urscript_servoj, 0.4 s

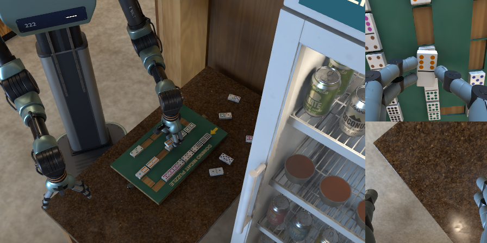R joints 33 -15 57 -12 -91 -82, 580 -107 110, 0 0 -100, 0 100 0, 126, tips 0 -75 146, 12 74 147, -12 74 147. L joints 1 14 93 14 -95 22, 424 315 61, -1 0 -100, -93 -36 1, 21, tips 0 20 145, 12 -19 146, -12 -19 146. Torso joints 823. Base. Camera 1368 40 1398, -59 20 -78, 32 95 0
servoj([0.5809, -0.2533, 0.9932, -0.2117, -1.5881, -1.4330]) # right
rq_move(0) # right
set_thumb([0.000, -0.075, 0.146]) # right
set_index([0.012, 0.074, 0.147]) # right
set_middle([-0.012, 0.074, 0.147]) # right
servoj([0.0187, 0.2371, 1.6306, 0.2421, -1.6524, 0.3823]) # left
rq_move(212) # left
set_thumb([0.000, 0.020, 0.145]) # left
set_index([0.012, -0.019, 0.146]) # left
set_middle([-0.012, -0.019, 0.146]) # left
set_torso([0.823])
set_base([0.000, 0.000, 0.0000])

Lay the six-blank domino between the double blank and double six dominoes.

servoj([0.5800, -0.2539, 0.9949, -0.2122, -1.5890, -1.4331]) # right
servoj([0.0700, 0.1176, 1.6077, 0.1208, -1.6758, 0.5264]) # left
rq_move(242) # left
set_thumb([0.000, 0.010, 0.142]) # left
set_index([0.012, -0.012, 0.144]) # left
set_middle([-0.012, -0.011, 0.144]) # left
set_base([0.000, 0.000, 0.0003])
